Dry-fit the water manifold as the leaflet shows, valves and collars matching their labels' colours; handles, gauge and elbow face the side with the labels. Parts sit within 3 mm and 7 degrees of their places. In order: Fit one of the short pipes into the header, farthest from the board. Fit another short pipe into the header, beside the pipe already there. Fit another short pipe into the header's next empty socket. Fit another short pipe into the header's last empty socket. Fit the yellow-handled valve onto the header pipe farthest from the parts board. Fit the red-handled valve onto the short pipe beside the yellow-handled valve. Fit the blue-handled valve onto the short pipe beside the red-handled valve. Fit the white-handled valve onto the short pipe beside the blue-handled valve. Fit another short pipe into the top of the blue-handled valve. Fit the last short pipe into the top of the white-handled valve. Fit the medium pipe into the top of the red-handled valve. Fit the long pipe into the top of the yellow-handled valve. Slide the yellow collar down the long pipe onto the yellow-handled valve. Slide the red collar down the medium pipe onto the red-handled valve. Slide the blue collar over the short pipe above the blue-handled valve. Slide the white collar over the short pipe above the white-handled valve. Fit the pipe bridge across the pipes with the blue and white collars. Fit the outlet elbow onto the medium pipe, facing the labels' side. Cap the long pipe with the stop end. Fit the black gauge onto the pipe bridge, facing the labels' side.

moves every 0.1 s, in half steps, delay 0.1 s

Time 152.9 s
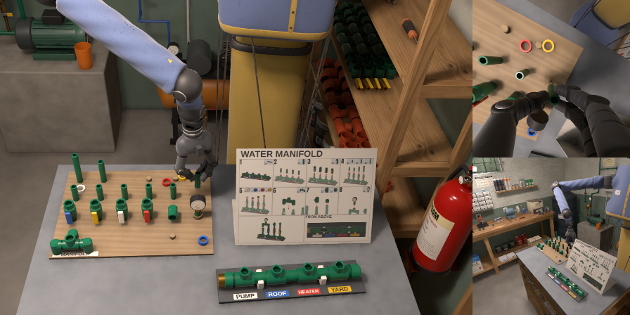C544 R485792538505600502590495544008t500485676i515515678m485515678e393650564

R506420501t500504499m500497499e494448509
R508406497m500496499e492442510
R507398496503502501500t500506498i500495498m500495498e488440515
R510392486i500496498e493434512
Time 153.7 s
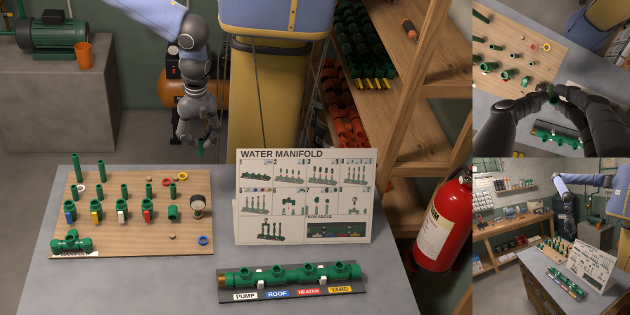C544 R488752533505600502590494543008t500485676i515515678m485515678e391626568

R528444467t500505498i500497499
R529456461i500496499m500495498
R533468456t500506498
R535484452
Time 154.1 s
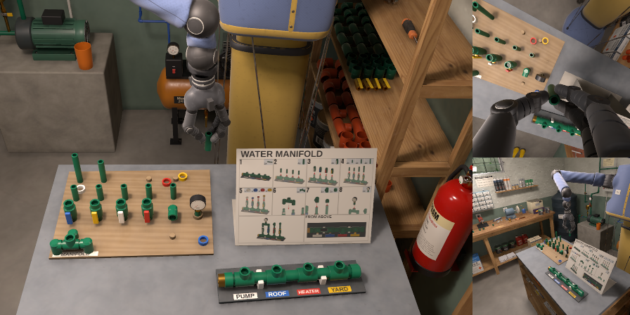C544 R494741525505600502591494542008t500485676i515515678m485515678e396618565

R540498449t500503499i500498499m500497499
R548514442500502500500e550510457
R555524434e559516451
R560528428e566522448
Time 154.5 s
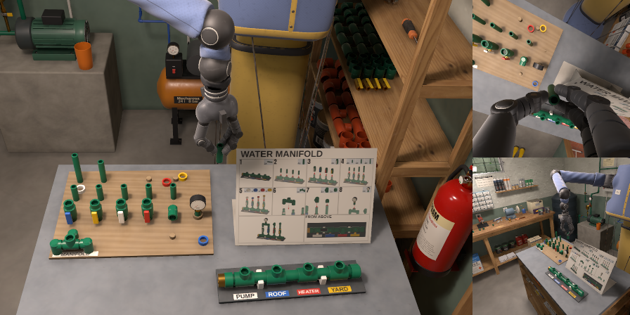C544 R503743512505600503591494541008t500484676i515515677m485515678e407618557

R566530427t500504498i500497499e569526449
R570532432497502499500t500505498m500496499e575530450
R572532435t500506498i500496499e579530452
R574534438m500495498e576532456
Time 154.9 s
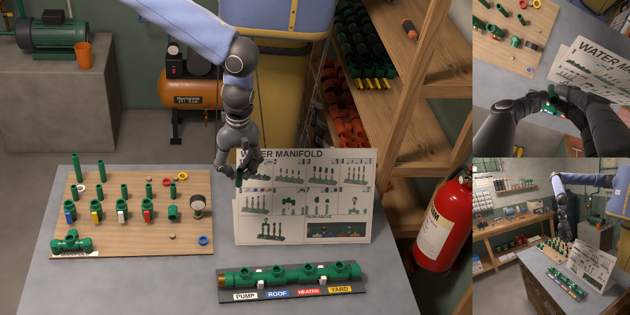C544 R518750496505600503591494540008t500485676i515515677m485515678e424622545

R578534440497502499500e580534458
R581534445e584538460
R584532449t500505498m500496498e591536463
R587532454t500504498i500497499e591534468
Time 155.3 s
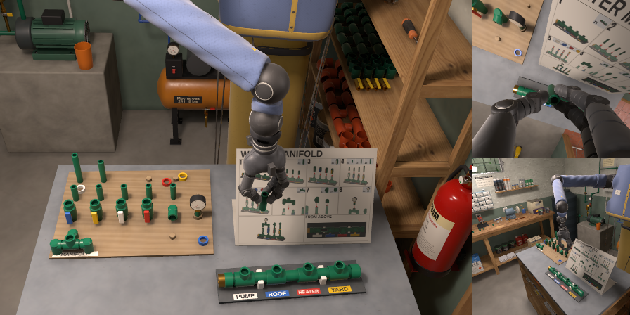C544 R535758483506600503592494539007t500485676i515515678m485515678e443629535

R591534456497502499500m500497499e594538471
R593532462e594538475
R593532466t500506498i500496499m500496499e599540479
R594532468497502499500i500495498m500494498e597540483
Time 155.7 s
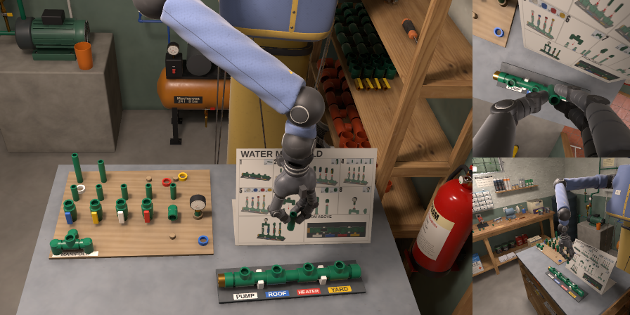C544 R554766473506600503592494539008t500485676i515515678m485515678e464636529

R596534471e605540487
R598534473
R596536474i500496499m500495499
R584538478
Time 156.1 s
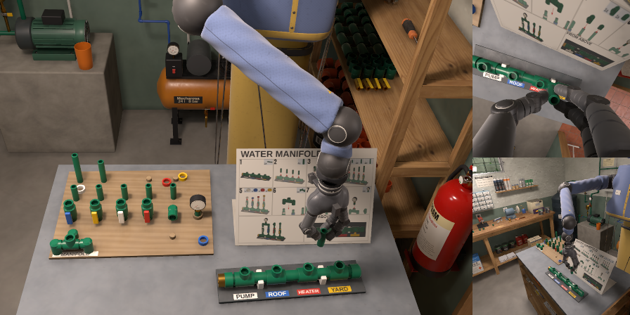C544 R576774467506600503592493538007t500485676i515514677m485515678e488644526

R571538481497502499500t500505498i500497499m500496498
R550534485t500504498m500496498
R530530494i500498499m500497499
R512516499t500503499m500497499
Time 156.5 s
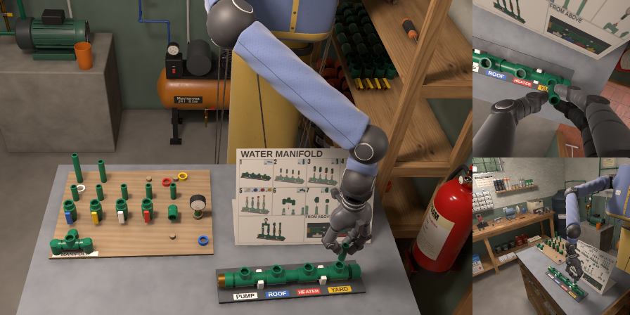C544 R589783463506600503593493537008t500485676i515515678m485515678e507653528

Rt500505499i500497499m500496499
Rt500506498i500496498m500495498
hold
R501498502t500505498i500496499
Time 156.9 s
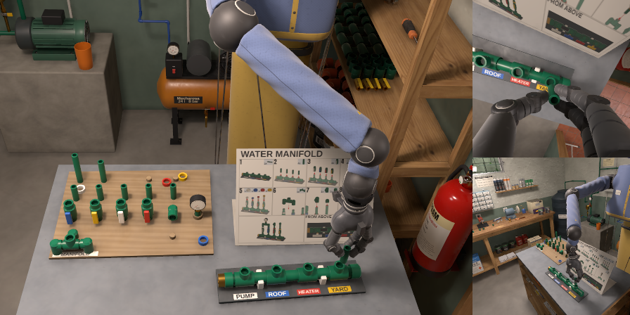C544 R590784462506600502593493537007t500485676i515515677m485515678e509655528

Rt500504498i500497499m500496498
R501500504
R496504508497500499500t500503499i500498499m500497499
R494510509
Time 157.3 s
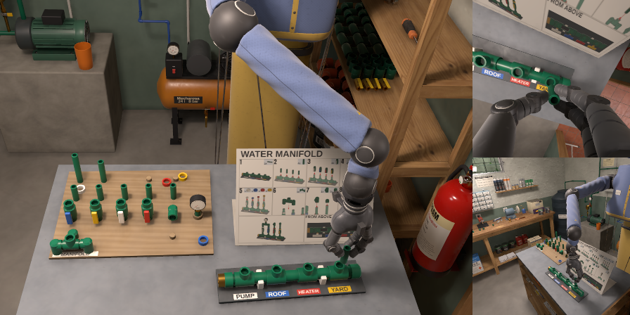C544 R590785463506600502593493537008t500485676i515515677m485515677e508655528

R496514508t500504498i500497499
R499516506
R499516503
R501514502m500496498
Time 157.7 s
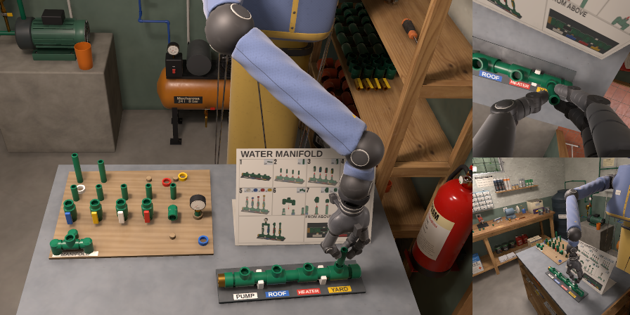C544 R589788464507600501592493537008t500485676i515515677m485515678e506657528

R501512502t500505498i500496499m500495498
R499514503t500506498e512514504
R501516504e515510504
R501516504i500496499e515514504
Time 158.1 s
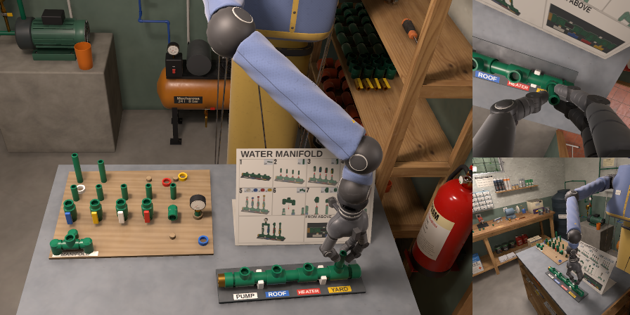C544 R589792464507600501593493537007t500485676i515515677m485515677e507660528

R502514503
R501510502
hold
hold
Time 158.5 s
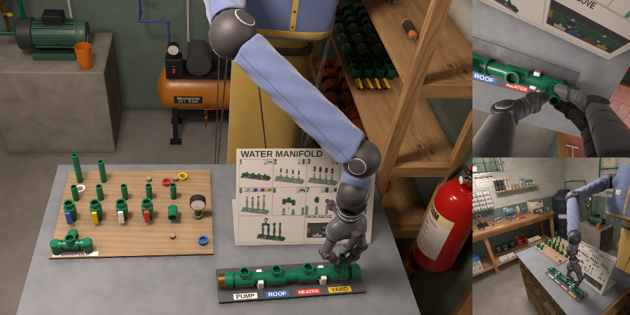C544 R589795464507600501593493537007t500485676i515515678m485515677e508661529

R501500502t500505498m500496499
R501498502t500502500i500499500m500499500
Rt500499500i500501500m500501500
R501494502t500498500i500502500m500502500
R501488502t500496500i500504500m500503500
R502478503t500496500i500505500m500504500
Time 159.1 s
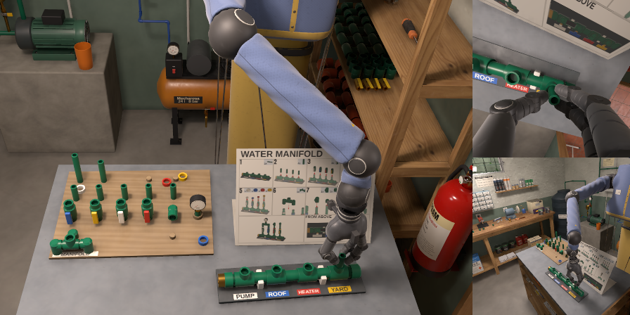C544 R589794464507600501593493537011t500483676i515516678m485517678e508661529

R501460504t500487500i500514500m500514500
R498446504i500511500m500511500
R484438506
R471432510
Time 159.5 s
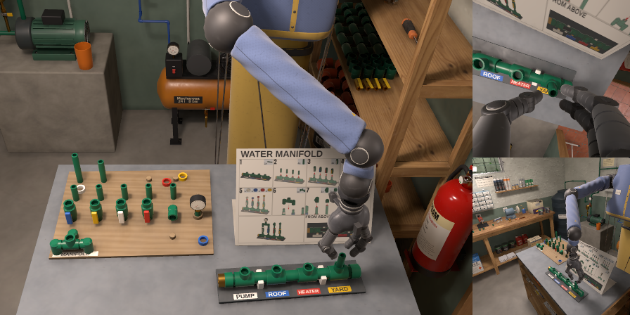C544 R588785464507600501593494537034t500471676i515528678m485528678e505656528

R452438515502498499500
R435448517e429458495
R418460521
R410468524
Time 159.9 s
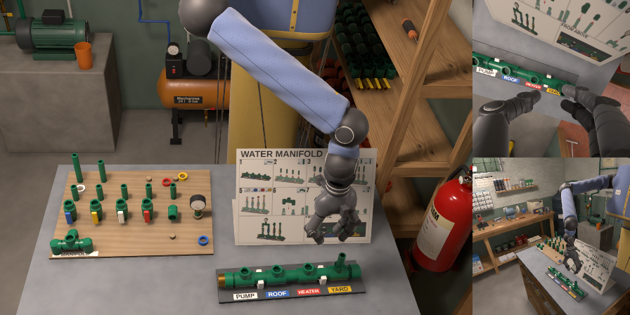C544 R576773467507600500592493538037t500470676i515529678m485529678e491645526

R401476525
R398484527501498502500
R400490531e414484515
R402490534e416484518
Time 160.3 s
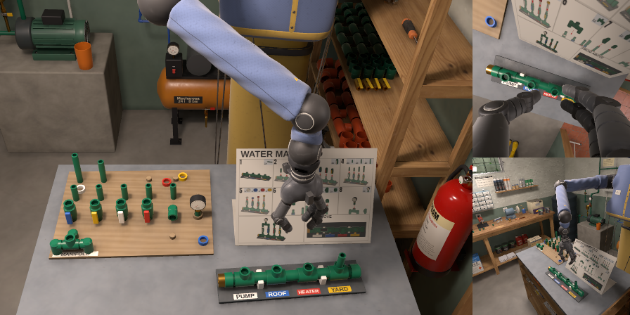C544 R554769472507600500592494539037t500470676i515529678m485529678e468640528

R404488536503498501500e414488522
R402490541e410490527
R406492546e412490530
R407490548501498502500e414486534
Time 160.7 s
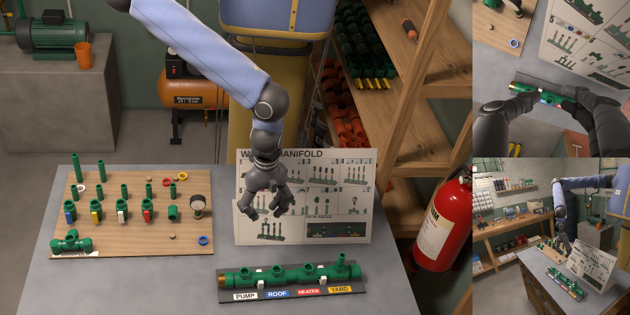C544 R532767480507600501592493540037t500470676i515529678m485529678e446635533

R409488551
R414488558
R418490560
R419490562e425488546
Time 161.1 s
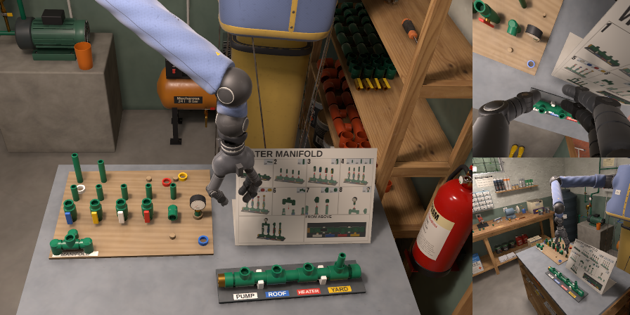C544 R511765491506600501591494540037t500470676i515529678m485529678e425632542

R420490568501498502500
R423488571
R425488575
R429492577504498502500e430492557
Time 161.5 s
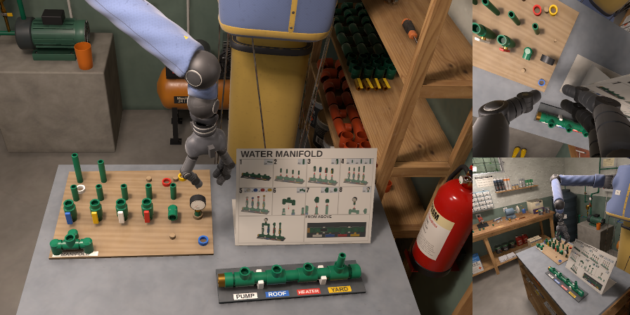C544 R493763506506600500591494541037t500470676i515529678m485529678e407629554

R431496577e437494557
R436502574e436504560
R446514567e442514553
R452524558e452520547
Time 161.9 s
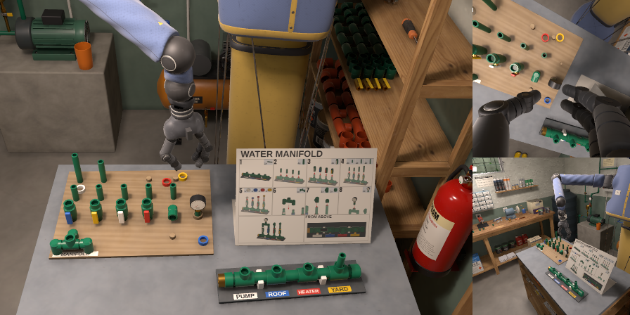C544 R478763522505600502591494542037t500470676i515529678m485529678e391628568

R459538549501498502500e462524537
R464552543
R473562535
R478574529
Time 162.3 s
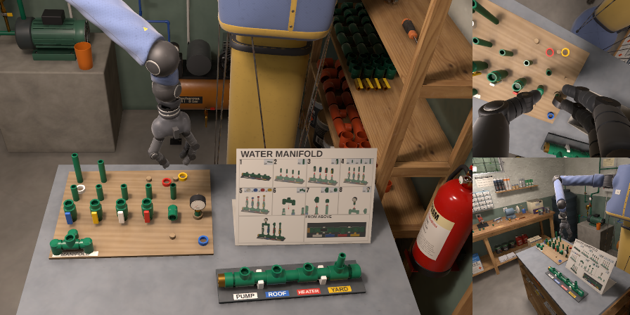C544 R468773532505600502590495543037t500470676i515529678m485529678e382633576

R486578519e493548504
R492576513e501546497
R498560508e495552503
R501540504e491552511
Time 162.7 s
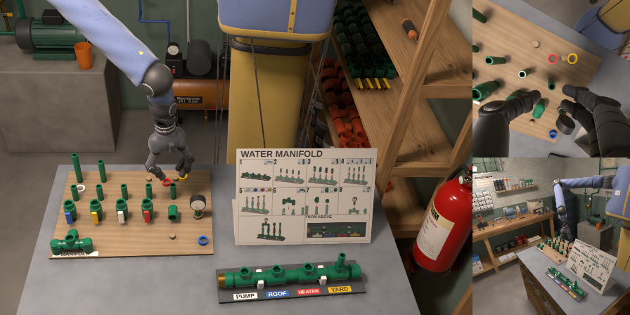C544 R465791536505600503590495543037t500470676i515529678m485529678e381644576

R501520504e492540513
R502504503e494518509
Re496504505
hold
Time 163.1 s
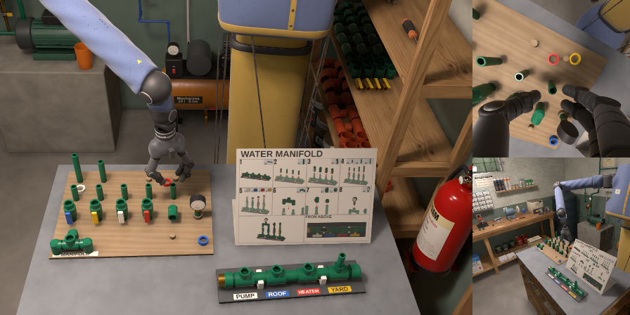C544 R465795536505600502590495543037t500470676i515529678m485529678e380651578

R501498502t500503500i500496500m500497500
R501508502m500496500
R504520502t500503500i500496500
R504526502t500503500i500496500m500496500
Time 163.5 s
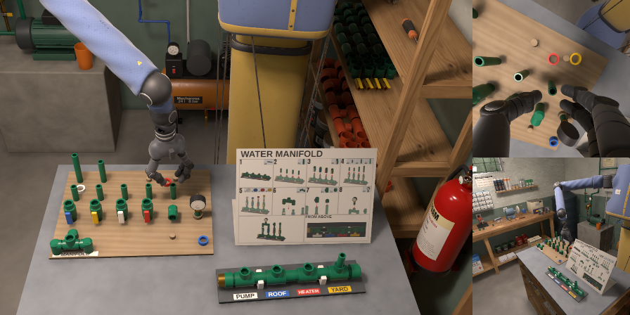C544 R465797536505600502590495543032t500472676i515526678m485526678e380652578

R504528502t500499500i500501500m500501500
R504528502t500506499i500495499m500495499
R504522502t500502501i500499501m500498501e504510495
R502516503t500506499i500495499m500495499
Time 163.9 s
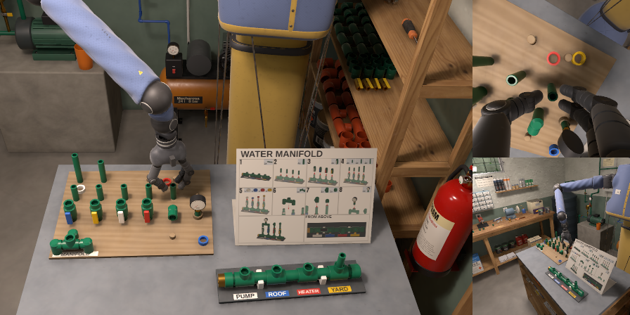C544 R465803536505600502590495543026t500475676i515523677m485524677e382656576

R501510502t500514495i500488496m500489496
Rt500499500i500501500m500501500
Rt500496502
Rt500491504m500507503
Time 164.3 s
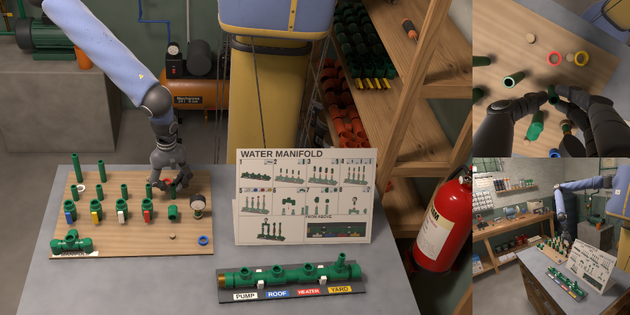C544 R465806536505600502590495543014t500481674i515518676m485518676e383657575

Rt500496501m500503501
Rt500503500i500497500m500497500
Rt500506500i500496500m500495500
Rt500505500i500496500
Rt500505500i500496500m500496500
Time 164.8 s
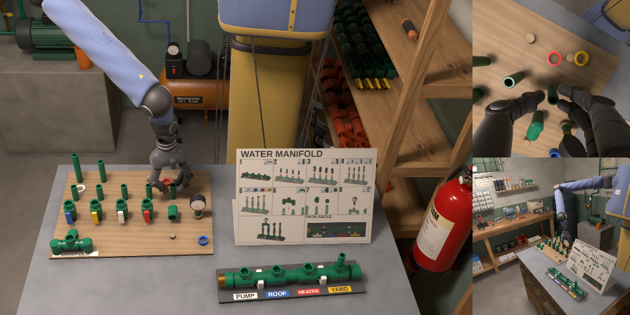C544 R465806536505600502590495543020t500478677i515521678m485521678e382657576

Ri500496500m500496500
Rt500503499i500498499m500498499
Rt500510496i500493497m500492497
Rt500516493i500489495m500488495
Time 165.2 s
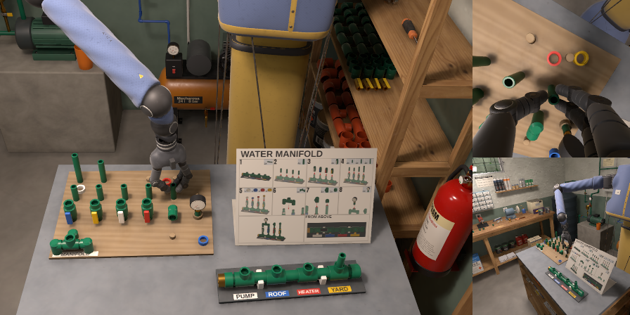C544 R465806536505600502590495543011t500483677i515517678m485517678e382657576

Ri500489496
R504490502m500489496
R504482502
R501474502t500512495i500491497
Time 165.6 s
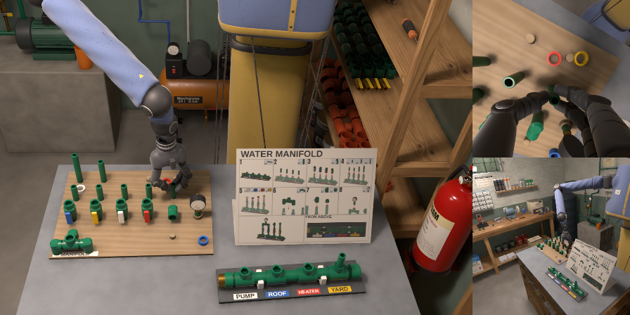C544 R465805536505600502590495543006t500486675i515515676m485515677e382657576

R501466502m500490496
R503462501t500511495i500492497
R504464502m500491497
R504472502t500510496
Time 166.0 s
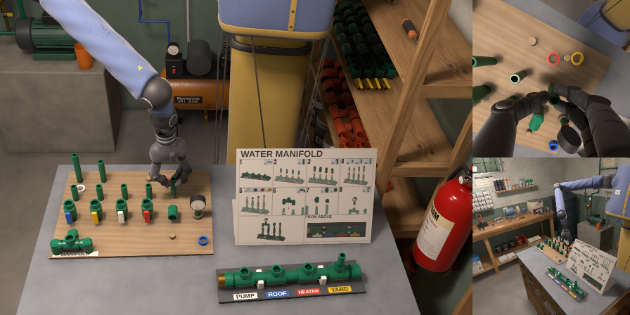C544 R465799536505600502590495543006t500486675i515515677m485515677e381654577

R501478502
hold
hold
Ri500493498
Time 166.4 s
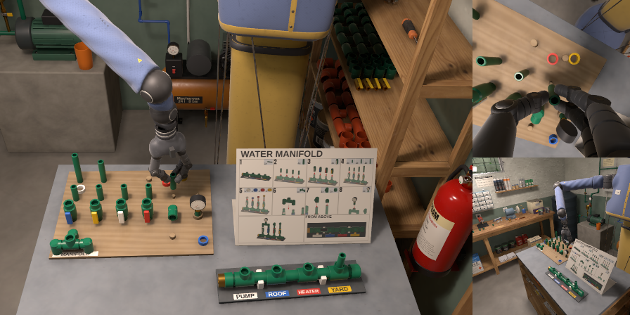C544 R465794536505600502590495543006t500486675i515515677m485515677e380651578

Rt500510496m500492497
R504494502t500509496
R504478499
R507462496e497478502
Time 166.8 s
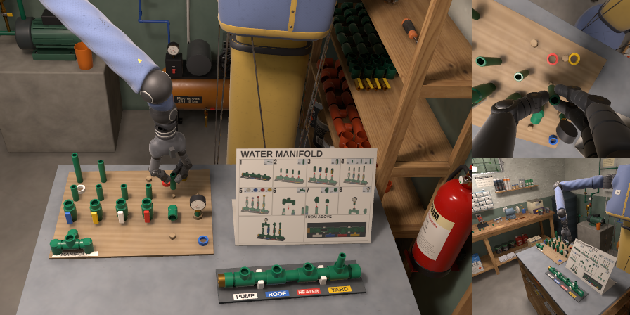C544 R465794536505600502590495543006t500486675i515515677m485515677e380651578

R513448487t500508497i500494498e501470494
R520440472
R531446457m500493498
R541456443
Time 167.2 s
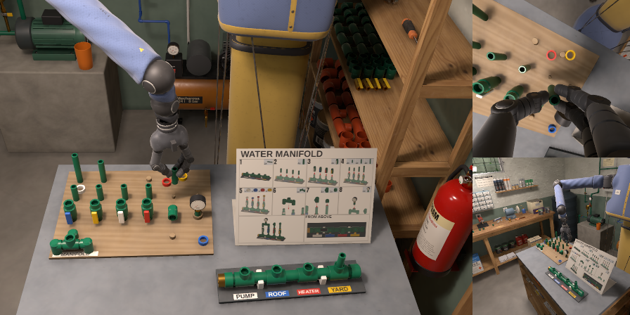C544 R468784533505600502590495543007t500485676i515515677m485515677e381645577

R550472431e548482446
R558480418500502500500t500508497i500495498
R562490413t500507497
R563496414499502498500m500494497
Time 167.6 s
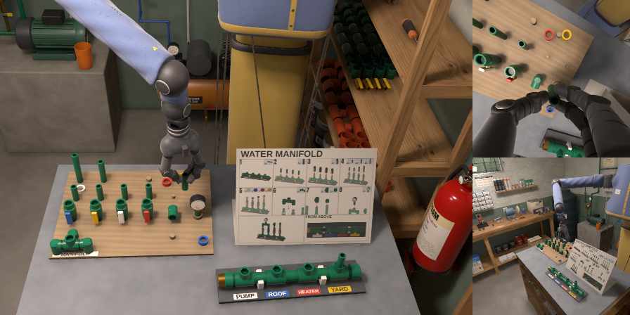C544 R478778518505600502590494542007t500485676i515515677m485515677e392641565

R565496418m500494498e570508443
R569498423497502499500e573506444
R574498427e577510446
R577498429500502500500m500493497e581510445
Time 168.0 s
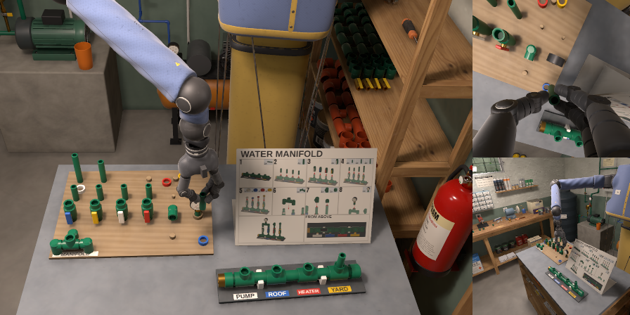C544 R492778499506600502591494541007t500485676i515515677m485515677e408643552

R584498432499502498500
R587500437497502499500
R586500442
R593498445497502499500e592514458
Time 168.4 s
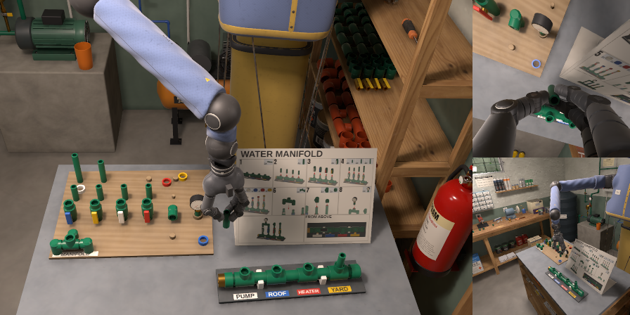C544 R510778483506600503592493540007t500485676i515515677m485515677e427645541

R597500451e596514460
R596500457497502499500t500508497i500494498m500493498e593518466
R600498462e595520470
R601498464e600520474
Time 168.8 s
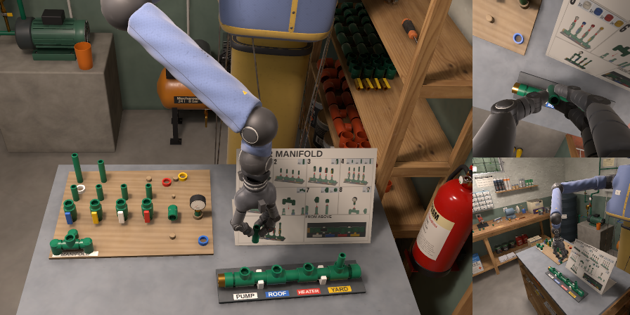C544 R531779472507600502592493539007t500485676i515515677m485515677e448648532

R603500467497502499500e604518476
R603504470e604520483
R595508473499502498500e600522488
R584514478t500507498i500495499m500494498e592526494
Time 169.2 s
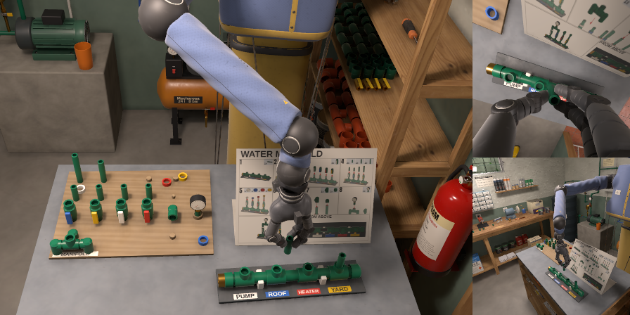C544 R553779464507600502592493538007t500485676i515515677m485515677e471651528

R561516483e571526498
R537520490e551530497
R515512497t500506497i500496498m500495498e524520500
Rt500504498i500497499m500496499
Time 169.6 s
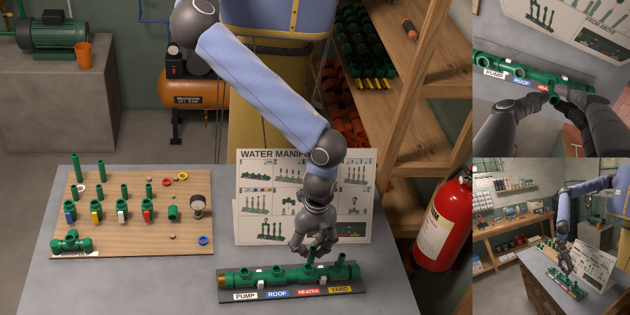C544 R567784460507600502593492537007t500485676i515515678m485515678e486655527

R501496502t500503499i500498499m500497499
hold
hold
Rt500505498i500497499m500496498
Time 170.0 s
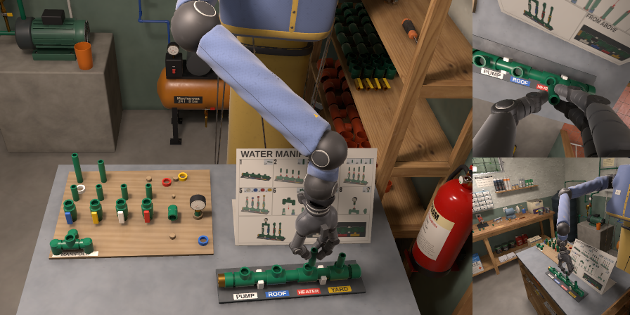C544 R567784460508600502593492537008t500484676i515515677m485515678e486656527

R501500504
R498504508t500504498i500498499m500497499
R498510511499500503500
R498514508t500505498i500497499m500496499
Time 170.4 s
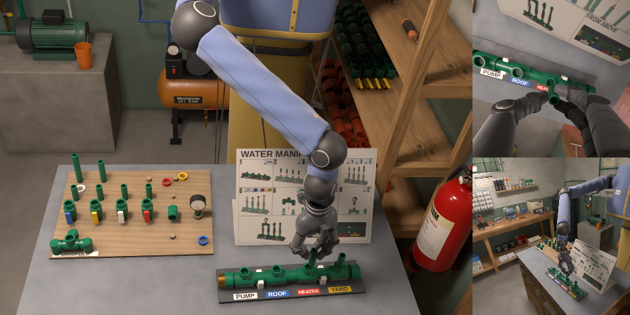C544 R567785460508600502593492537008t500485676i515515677m485515677e486656527

R500516507t500506498i500496499m500495498
R501516504t500507498i500495499m500494498
R502516503
R502514503t500506498
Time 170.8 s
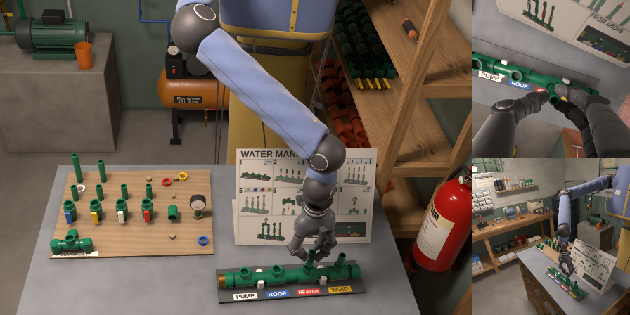C544 R567789461507600502593493537007t500485676i515515678m485515678e486658527

R502514503t500505498i500496498m500495498
R501514502t500503499i500498499m500496499
R501514502t500502499m500497499
R501514502
